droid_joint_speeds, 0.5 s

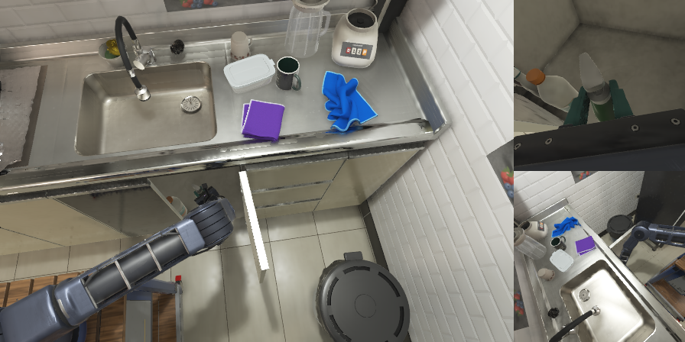R joints 67 95 22 83 -112 -34 12, 709 -450 370, 66 46 -59, 57 -82 0, 30. Camera 147 -672 1788, 41 -6 -91, -14 -99 0

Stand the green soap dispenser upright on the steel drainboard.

[0.39, -0.31, 0.17, 0.59, 0.27, 0.23, -0.32, 0.82]
